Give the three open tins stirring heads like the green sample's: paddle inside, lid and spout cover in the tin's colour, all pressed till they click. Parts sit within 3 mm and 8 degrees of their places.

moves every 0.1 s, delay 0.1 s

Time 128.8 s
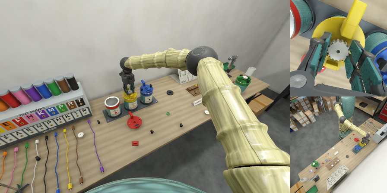C543 R468661438500600500584500555038e553562365

R500515500
R500516500
R500516500
R499502501
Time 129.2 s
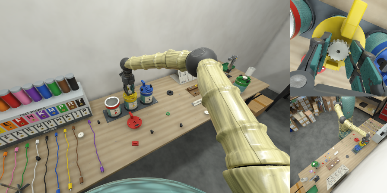C543 R468662439500600500584500555037e553563365

hold
hold
hold
hold
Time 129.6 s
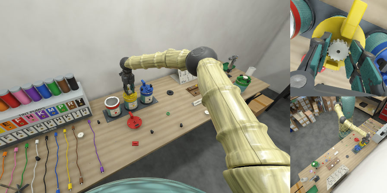C543 R468662438500600499584500555037e553562364

hold
R500501501
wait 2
R499501500
R499501500500500500510
R499501500500500500505
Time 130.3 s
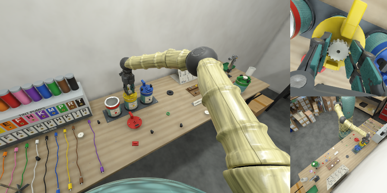C543 R468662438500600500584500555037e553562365

hold
hold
hold
hold
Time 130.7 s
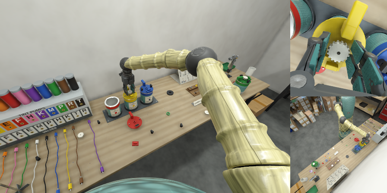C543 R468662438500600500584500555043e553563364

hold
hold
hold
R501500500
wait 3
R500494499
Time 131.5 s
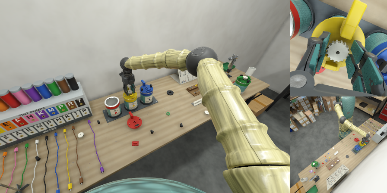C543 R468662438500600500584500555043e553563364

R500488499
R500486499
R500488498
R500492499
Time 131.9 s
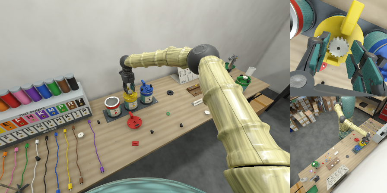C543 R468658437500600500584500555043e554560364

hold
hold
R499500500501500500470
hold
R500500500500500500500
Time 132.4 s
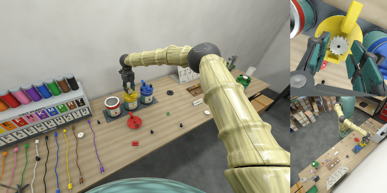C543 R468656437500600500584500555042e554558364

hold
hold
hold
hold
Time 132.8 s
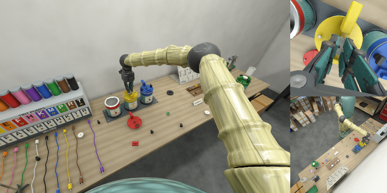C543 R468657437500600500584500555013e554558364

R500501499
R499503500
R499505500
R500505500
R500505500
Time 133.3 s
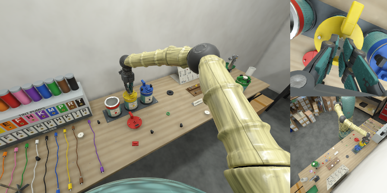C543 R468658437500600500584500555013e554559364

R500505500e501507501
R500505500
R500508499
R500510500
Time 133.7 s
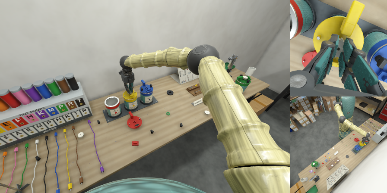C543 R468659438500600500584500555013e554561365

R500513500
R500515500
R500517499
R500520499
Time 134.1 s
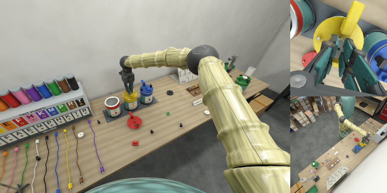C543 R468659438500600501584500555013e554561365

R500522500
R499502502500500500500
R500502501
hold
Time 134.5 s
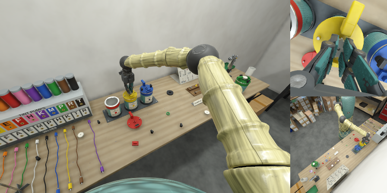C543 R468659438500600501584499555013e553560364

hold
hold
R500503500499500500500
hold
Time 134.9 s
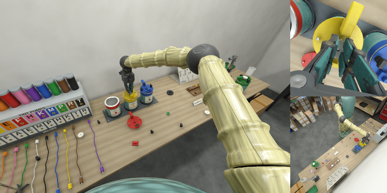C543 R468659438500600501584500555013e554560364

R500502499
R500496498
R501485498500500500540
R511478498500500500540e514487498
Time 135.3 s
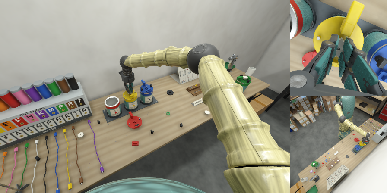C543 R468658437500600500584500555013e554559364

R526479496500500500540e528486497
R543486494500500500534e541485495
R556492493e550484492
R562498492e554489490
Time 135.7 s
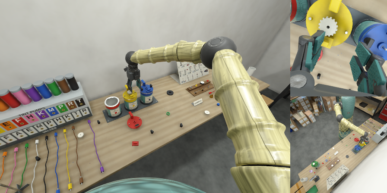C543 R481651436500600501584499555060e565553362

R563499491e554491488
R563500491499500500500e552493486
R563499491e551495484
R563500491e549495482
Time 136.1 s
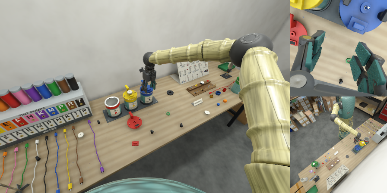C543 R509650432500600501584500555060e588548357

R563500491e548496480
R563499492e546496478
R563499491e545499477
R563499491e544500475
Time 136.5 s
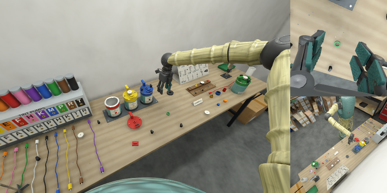C543 R539650428499600500584500555060e615546346

R564500491e542501474
R563500491e540501473
R562500492e538503473
R563500492e536504472
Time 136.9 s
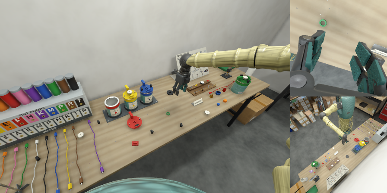C543 R564650425499600500584500555060e629547337

R563502491e534504471
R562505491e532507472
R562509491e529510474
R559517492e525513477
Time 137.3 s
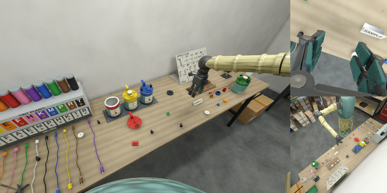C543 R591652421499600500584500555060e644549324

R557524492e522517480
R550533493500499499500e516518486
R544542494e511521492
R533549495e506523498
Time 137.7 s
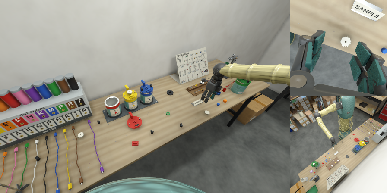C543 R615664418500600500583500556060e653556316

R520551497e500523505
R511545498e498520506
R504533499
R500518499
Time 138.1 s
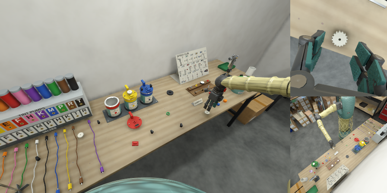C543 R624686416500600500583500556060e654567317

R499507500
hold
hold
hold
R499499499
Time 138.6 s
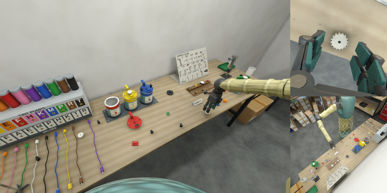C543 R624688417500600500583500556060e654568318

R499501499500500500496
R500509500
R500517501
R500521501
R500520500
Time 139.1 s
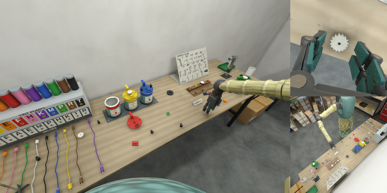C543 R624692417500600500583500556056e653570319

R500515500e498512504
R499511499e499509502
R499505499
hold
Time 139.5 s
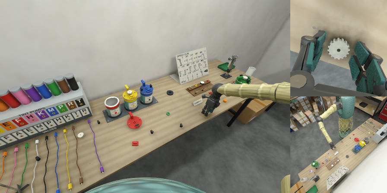C543 R624699417500600500583500556056e651574321

hold
R499499500500500500460
R499499500500500500460
R500500500500500500460
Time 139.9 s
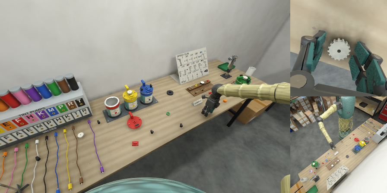C543 R624699417500600500583500556050e651574321

R500500500500500500460
hold
hold
R499487499
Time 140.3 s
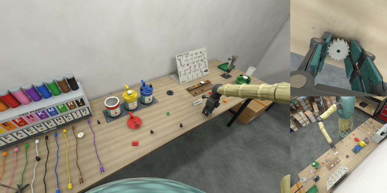C543 R624699417500600500583500556037e651574321

R499473500
R497457501e508481488
R493448501e508478487
R487442504e504475491
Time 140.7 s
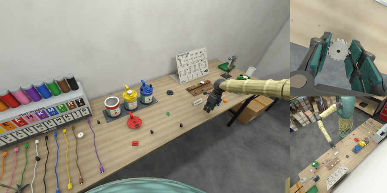C543 R623686417500600500583500556037e653569318

R480442507e498473497
R472447509e493476503
R464451511e489479508
R456459513
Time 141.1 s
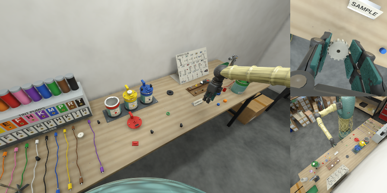C543 R614663420500600500583500556037e653558316

R452465515
R447472517e474486524
R445478517e472489525
R444485517e468491527
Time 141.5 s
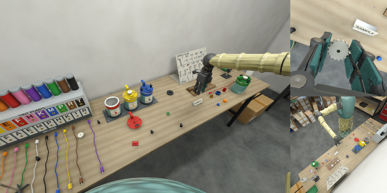C543 R593649427500600500583500556037e645550324

R442489518e465493528
R441493518e463497529
R440496519e461499529
R441498518e459500528
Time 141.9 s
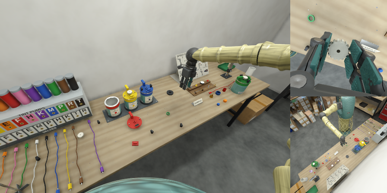C543 R568644434500600499583500556037e629547336

R441499518e458501526
R442500518e457504525
R442501518e455505524
R441502518e453508523
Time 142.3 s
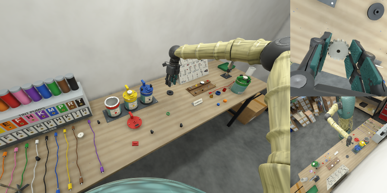C543 R540645444500600499583500556037e605549351

R442502518e452509521
R442506517e450511519
R444508518501501500500e448514518
R447513516e451518515
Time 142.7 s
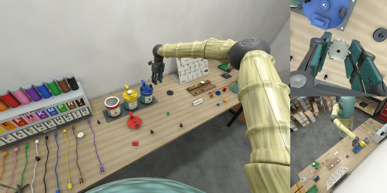C543 R518646450500600499583500556037e589552358

R455517514e457520512
R470520509
R485518505
R496511502
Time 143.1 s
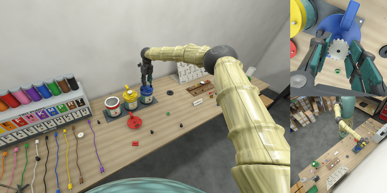C543 R501654455501600499584500555037e570560363

hold
hold
hold
hold
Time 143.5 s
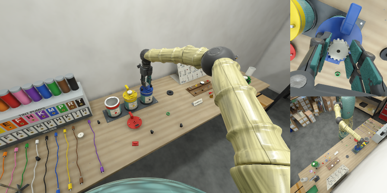C543 R500656456500600500584500555037e569562364

R501500499
R501501499
R501503499
R500505499
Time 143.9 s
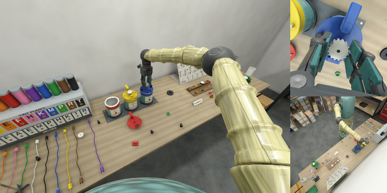C543 R501656456500600500584500555037e569562364

R500506500
R500505500
R500505499
R500505499
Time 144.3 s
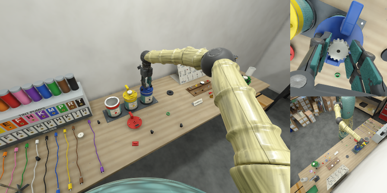C543 R501659456500600500584500555037e569563364

R500506500
R500506500
R499505500
R499505500
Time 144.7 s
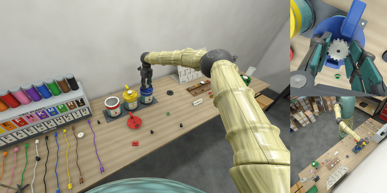C543 R501661455500600500584500555037e568565364

R500505500
R500508500
R500509500
R500501501
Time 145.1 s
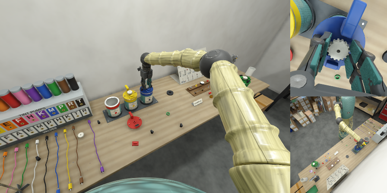C543 R501662456500600500584500555037e568565364

R499500500
hold
hold
R500500500
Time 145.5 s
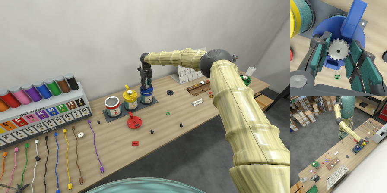C543 R501662456500600500584500555037e568564364

hold
R500500500500500500510
R499500500500500500507
hold
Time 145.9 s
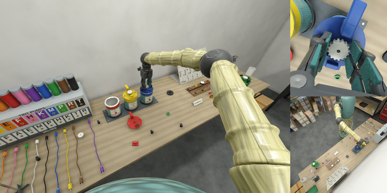C543 R501662456500600500584500555044e568564364

hold
hold
hold
R501487499
R503475496500500500492
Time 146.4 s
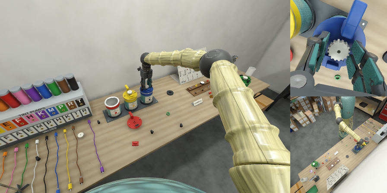C543 R500661455500600500584500555044e568565364

R513469486500502500500
R524472473500503500500e541470488
R535478463500504501500e555470483
R541486457499505501500e557472479
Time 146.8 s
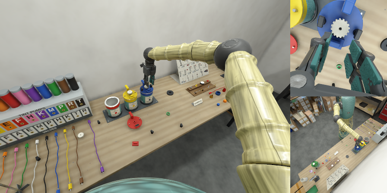C543 R508649448500600501585499552036e578554361

R544492454499506500500e556474476
R542495454499506500500e552478475
R538497457499505500500e547483475
R536500461499505500500e541487476
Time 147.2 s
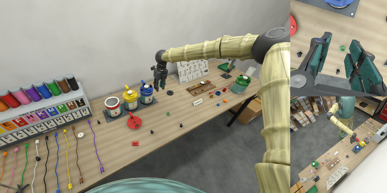C543 R526646429499600501589500545036e602542351

R536502462499505500500e539490476
R538505459498505499500e541492473
R540510456499506499500e541495472
R542516455499507500500e542499470
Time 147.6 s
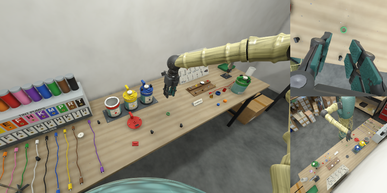C543 R542647412500600501592500538036e619537340

R540524457499506500500e538505473
R537533460499506500500e532509477
R530543467499506500500e523516486
R523549473499505500500e516522494
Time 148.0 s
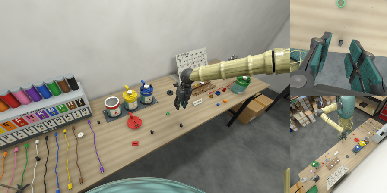C543 R559659394499600501596500529036e636538328

R515552482499505500500e508524502
R510551488500504499500e499523509
R505541494500503499500e496519510
R501528498500502500500
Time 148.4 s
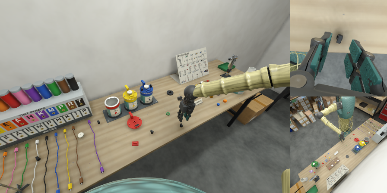C543 R565682387500600500597500523036e640548328

R499514499
hold
R500499500
hold
